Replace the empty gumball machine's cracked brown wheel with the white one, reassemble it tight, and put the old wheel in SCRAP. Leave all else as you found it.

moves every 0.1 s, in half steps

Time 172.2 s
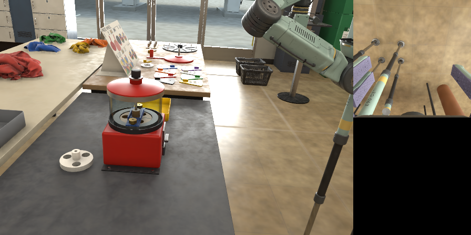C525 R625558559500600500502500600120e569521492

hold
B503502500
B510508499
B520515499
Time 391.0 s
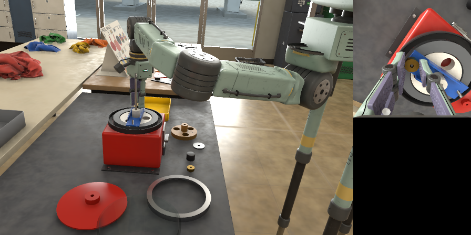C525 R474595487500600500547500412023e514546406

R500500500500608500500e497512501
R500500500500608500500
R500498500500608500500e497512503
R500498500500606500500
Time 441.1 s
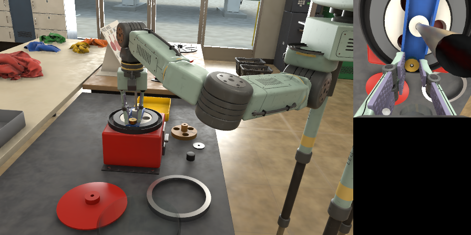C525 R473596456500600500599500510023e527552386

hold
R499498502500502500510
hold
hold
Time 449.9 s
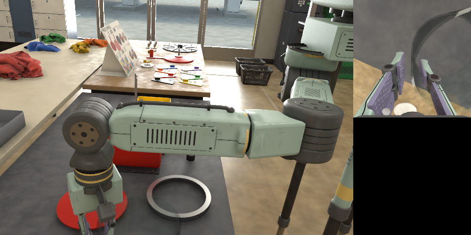C525 R470614354500600500589500545022e560554362

R500504500
hold
hold
hold
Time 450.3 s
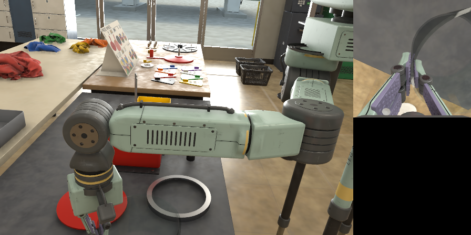C525 R470614354500600500589500546004e560554362

R500486500
R499470502
R498448506
R499432515e493464506
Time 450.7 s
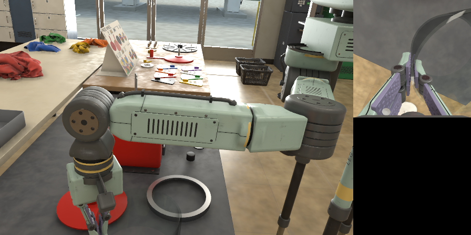C525 R470607355499600500589501545004e560552362

R496420533501502498500e492454510
R494420549501504498500e491454512
R491424561501506498500e491462513
R490428569501508498500e485462516
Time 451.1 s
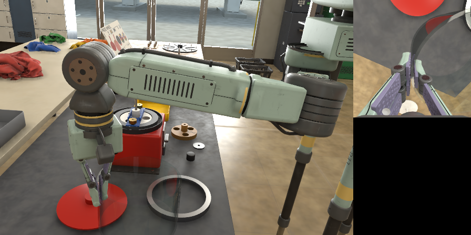C525 R468591365500600499590501543003e559543364

R488432575501508498500e480466518
R489434577503510499500e478466519
R490438576503512499500e475470520
R489438579501516498500e474468524
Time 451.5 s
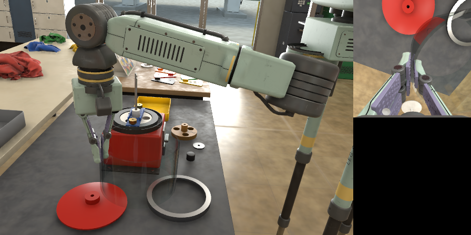C525 R466578381500600500593500535003e555536368

R489438579501516498500e470468527
R489438579501516498500e470468529
R489438577501516498500e471468532
R489440577501516498500e467468535
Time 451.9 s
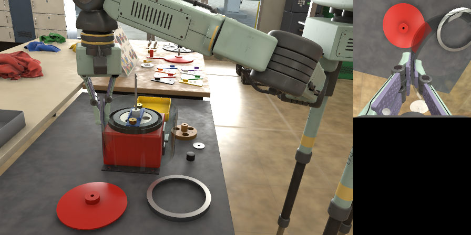C525 R464566397500600500597500524003e549529374

R489440577501516498500e467470536
R490438582501516498500e465470540
R490438582501516498500e463470546
R488442581501516498500e464472548
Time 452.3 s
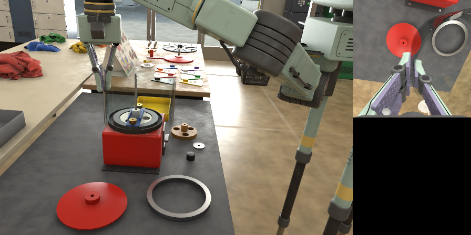C525 R462553414501600500599499513003e542523382

R488446581501516498500e466476549
R489448584500516500500e465474553
R490452588500516500500e463476557
R487458589501516498500e464478561
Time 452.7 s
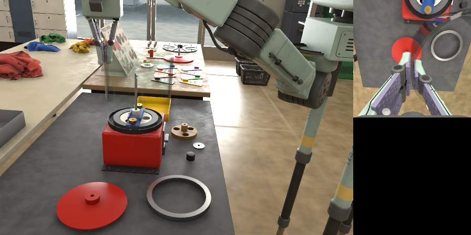C525 R459543432501600500600499501003e534518393

R486466591501516498500e463484563
R487474594500516500500e463488563
R489482596500516500500e465492564
R487490596501516498500e466494566
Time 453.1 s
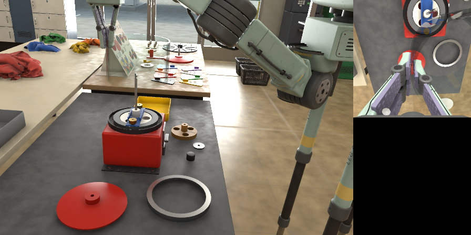C525 R457538452501600500599499489003e526515406

R487502589501514498500e467500562
R489516584500514500500e471508553
R491534574500512500500e475516537
R491548561501510498500
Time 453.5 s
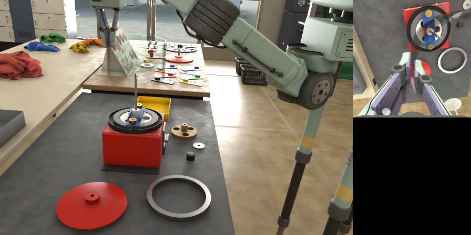C525 R455541467501600500598499481003e521516417

R493566551501510498500
R496578539501508498500
R497586525501506498500e485536490
R498590516501506498500e488536487
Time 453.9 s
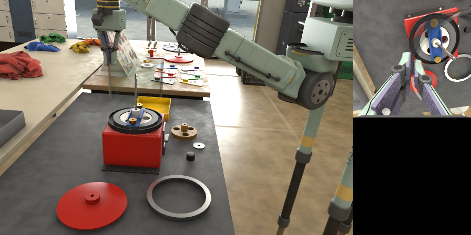C525 R453560476501600500597499475003e516523417

R499586508e489538483
R500580504499504497500e491538486
R499558502e493528491
R500538500e496518494
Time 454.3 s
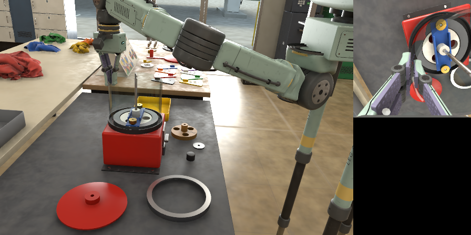C525 R453574477501600500596499472003e515531414

R500516500
hold
hold
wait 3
R503498499
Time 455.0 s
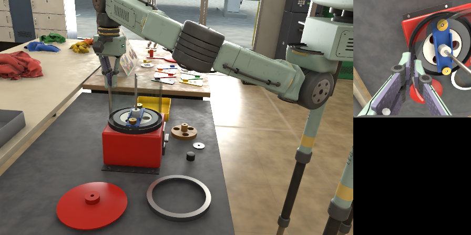C525 R453576477501600500596498473003e514532413

hold
hold
hold
R500506500
R500516500
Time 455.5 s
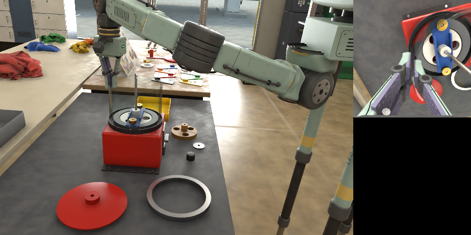C525 R453577477501600500596498473003e514532413

R500522500
R500520500
R500514500
R500510500
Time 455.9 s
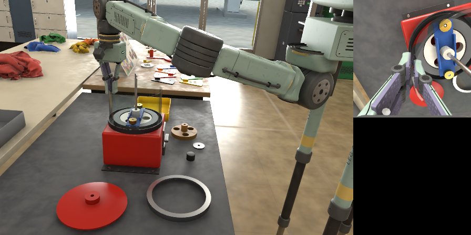C525 R453581477501600500596499473003e514534412

hold
hold
hold
R503500499500500500520
hold
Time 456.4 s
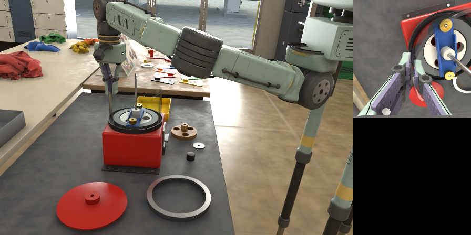C525 R453582477501600499596498472005e514535412

R500498500
R499496502
R499484502
R500470500
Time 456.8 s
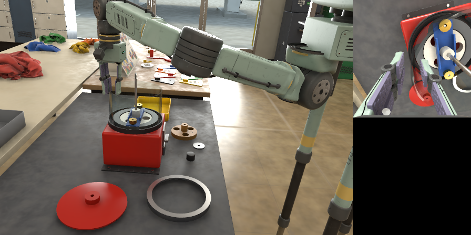C525 R453581477502600499596498473026e514534413

R498450499e506472511
R501440498500500500506e508466512
R507448488
R516466474
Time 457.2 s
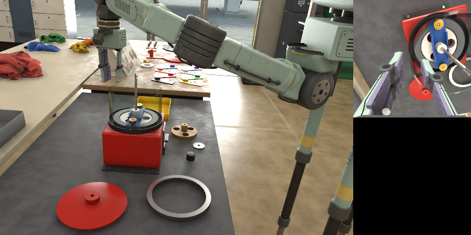C525 R454570476501600500596498472032e515529414

R530484449500498500500
R544492429e541492426
R556498410500498500500e556494410
R564500400500496500500e567498404
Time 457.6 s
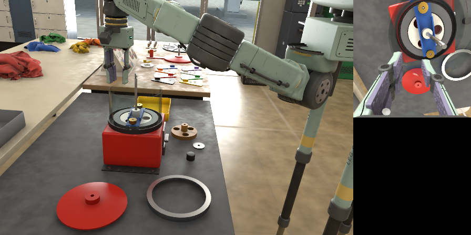C525 R462567462501600500596499474032e523527400

R565506399e573506406
R565514399501494498500e574510413
R559532407e571522420
R551554417500494500500e565532431
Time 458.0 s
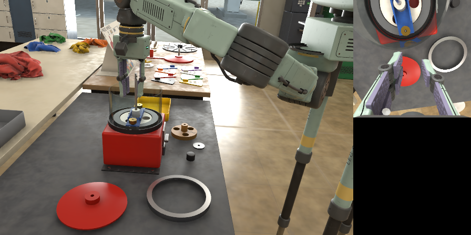C525 R474569444500600500597500477032e539530381

R541578432e557542441
R538596442498496499500e550550449
R534606445500494500500e550554453
R532606450500494500500e547552460
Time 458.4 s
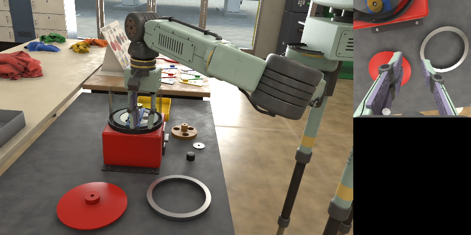C525 R483589429500600500598500480032e551539369

R529606453500496500500e546556464
R527608457500496500500e541556471
R522602466e535552477
R516590476e523546485
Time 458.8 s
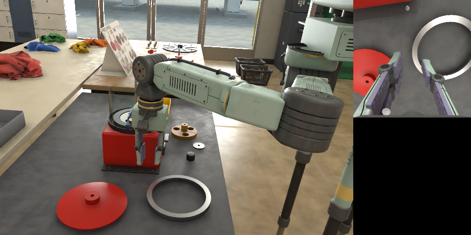C525 R488609421500600500599500483032e559551363

R509570488e508532495
R502548494e503524497
R500522500
hold
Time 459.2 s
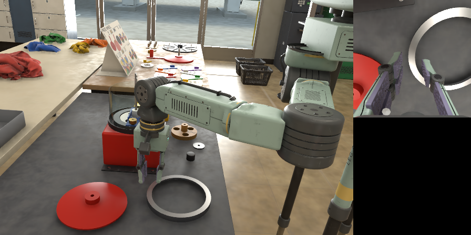C525 R490622418500600500599500483032e561556362

R500500500
hold
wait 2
R498508499
R499518497
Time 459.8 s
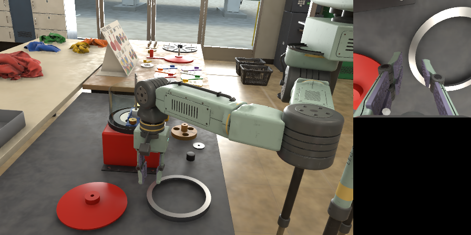C525 R490623418500600500599500483032e561557362

R501526498
R500528500
R500530500
R500530500
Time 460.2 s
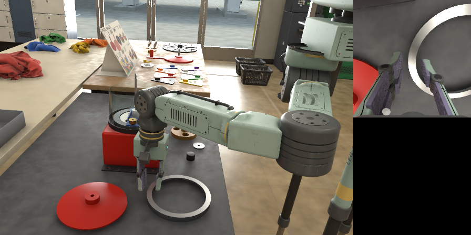C525 R490629418500600500599500483032e560560362

R500526500
R500520500
R500516500
R500512500500500500468
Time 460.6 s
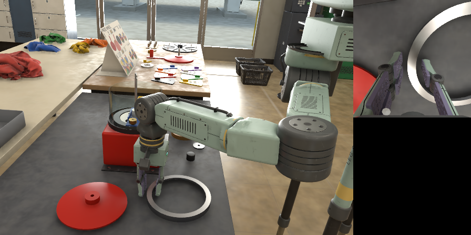C525 R490633418500600500599500483032e560563362

R500506500
R500502500e497492501
R500502500
hold
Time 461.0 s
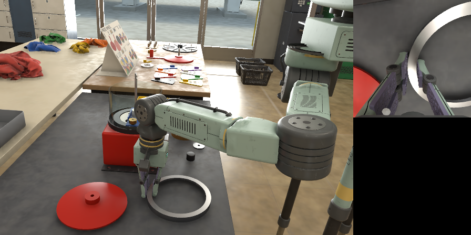C525 R490634418500600500599500483014e560562362

hold
hold
hold
R500484500
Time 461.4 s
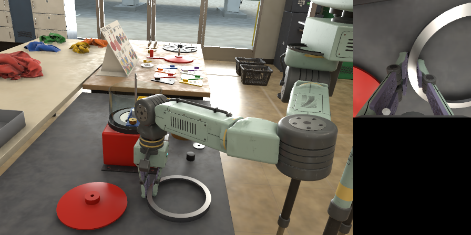C525 R490634418500600500599500483013e560562362

R500464500
R496432505
R494408510
R488390519e480442512
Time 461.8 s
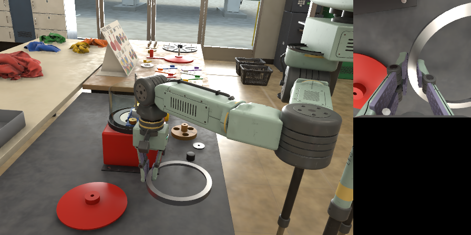C525 R489619419499600500599501483013e560557362

R484380526501502498500e474434518
R478374534500504500500e467432524
R477378538500504500500e463438529
R476380540500504500500e461438534
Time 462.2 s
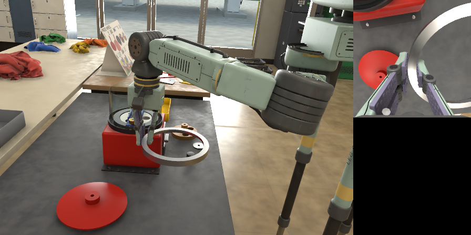C525 R485596425499600500598501481013e554543366

R473378541501504498500e459438540
R471382547500504500500e454440547
R467390552500504500500e451440554
R461402562500504500500
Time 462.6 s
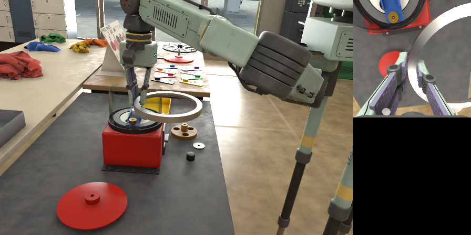C525 R478569436500600500598500478013e545531376

R456412571500504500500
R450432579500504500500
R445454586500504500500e435470584
R441478593500504500500e436480589
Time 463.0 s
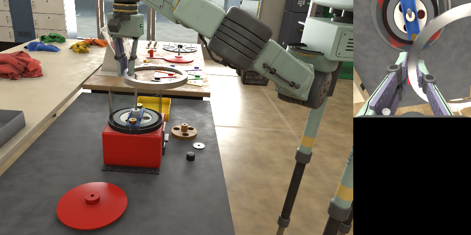C525 R469557451501600500597499476013e532523392

R439494597499504502500e437490591
R440516595e441506587
R443534587499502502500e448516579
R458554565e462526554
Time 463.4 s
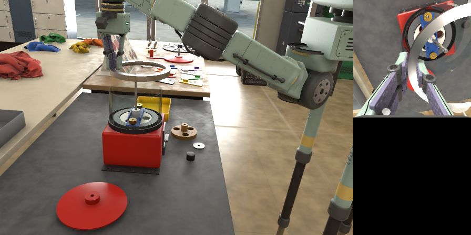C525 R456560472501600500596499473013e519523410

R470566544e473530530
R484562520
R493546508
R500526500
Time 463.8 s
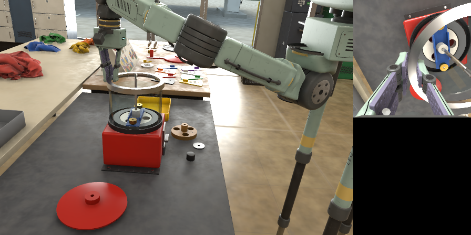C525 R453571477500600500596500473013e515529414

hold
hold
hold
R500502500500500500500
R499506502499500502500
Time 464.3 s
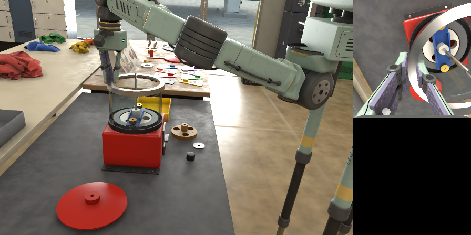C525 R453572477500600500596500473013e515529413

R500514500
R500518500
R500520500
R500514500
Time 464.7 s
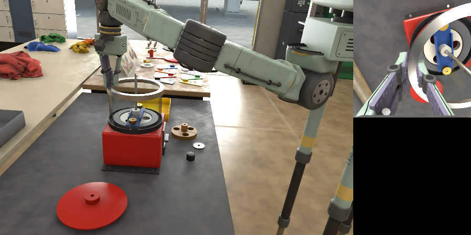C525 R453576477499600500596501473013e515531412

R500508500
hold
hold
R500500500500500500519
